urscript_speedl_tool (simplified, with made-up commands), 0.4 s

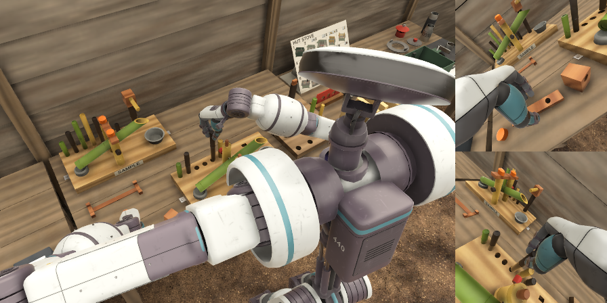R -54 1006 956, 0 100 1, -75 -1 66, 11, tips 21 42 153, 30 71 154, 6 74 154. L -314 1158 597, 0 100 1, 45 0 -89, 46, tips 21 -24 154, 30 -91 155, 6 -91 155. Base. Camera 1985, 1 76 65, 100 -1 0

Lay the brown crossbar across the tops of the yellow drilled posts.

right: speedl(in_tool([0.007, 0.004, 0.025, 0.00, 0.00, 0.00]), a=5)
right: rq_move(255)
right: set_thumb([0.000, 0.000, 0.000])
right: set_index([0.000, 0.000, 0.000])
right: set_middle([0.000, 0.000, 0.000])
left: speedl(in_tool([0.000, 0.000, 0.000, 0.00, 0.00, 0.00]), a=5)
left: rq_move(156)
left: set_thumb([0.000, 0.000, 0.000])
left: set_index([0.000, 0.000, 0.000])
left: set_middle([0.000, 0.000, 0.000])
set_base([0.000, 0.000, 0.000])
